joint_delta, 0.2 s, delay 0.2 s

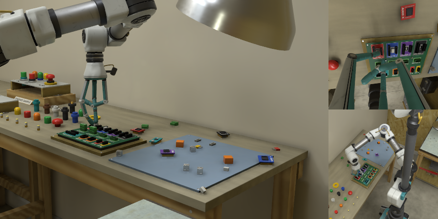R joints 116 30 -118 101 -75 77 7, 482 -82 44, -6 -9 -99, -54 -83 11, 40, tips 0 -18 200, -38 -22 123, -15 9 200. Torso joints 278. Base. Camera -448 -1243 418, 72 66 -22, 67 -74 2

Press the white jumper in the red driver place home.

R496498499500497496503500t500499500i500500500m500501499 B500500500
